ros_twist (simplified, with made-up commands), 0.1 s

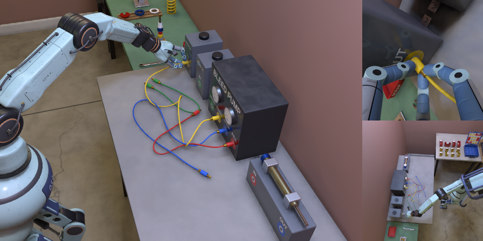R 611 498 910, 72 11 -69, -68 -10 -73, 9, tips 0 -21 147, 8 5 145, -6 5 144. Base. Camera 363 -894 1931, 13 70 -70, 99 -17 1

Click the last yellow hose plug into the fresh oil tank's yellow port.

twist: {linear: {x: 0.000, y: 0.000, z: 0.000}, angular: {x: 0.00, y: 0.00, z: 0.00}}
gripper: {position: 0.021}
thumb: {thumb_x: 0.000, thumb_y: 0.000, thumb_z: 0.000}
index: {index_x: 0.000, index_y: 0.000, index_z: 0.000}
middle: {middle_x: 0.000, middle_y: 0.000, middle_z: 0.000}
cmd_vel: {linear: {x: 0.000, y: 0.000}, angular: {z: 0.00}}
